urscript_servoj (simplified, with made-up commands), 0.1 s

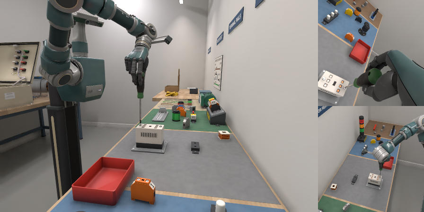R joints 142 25 -124 109 116 -107 149, 433 -133 264, -4 -2 -100, 7 -100 2, 25, tips 15 27 124, 24 67 125, 6 65 125, -11 43 56, -22 42 51. Torso joints 598. Base. Camera 713 -770 302, -30 94 -19, 95 30 0
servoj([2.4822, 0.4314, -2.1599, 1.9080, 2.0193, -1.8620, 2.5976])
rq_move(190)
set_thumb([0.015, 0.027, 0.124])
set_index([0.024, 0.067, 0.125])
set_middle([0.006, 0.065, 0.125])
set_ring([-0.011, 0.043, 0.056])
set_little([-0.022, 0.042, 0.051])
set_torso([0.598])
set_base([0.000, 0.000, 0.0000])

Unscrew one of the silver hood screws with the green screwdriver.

servoj([2.4776, 0.4566, -2.1458, 1.9603, 1.9582, -1.8307, 2.5344])
rq_move(230)
set_thumb([0.018, 0.050, 0.117])
set_index([0.021, 0.051, 0.120])
set_middle([0.006, 0.058, 0.123])
set_ring([-0.011, 0.044, 0.056])
set_little([-0.022, 0.042, 0.050])
set_base([0.000, 0.000, 0.0002])
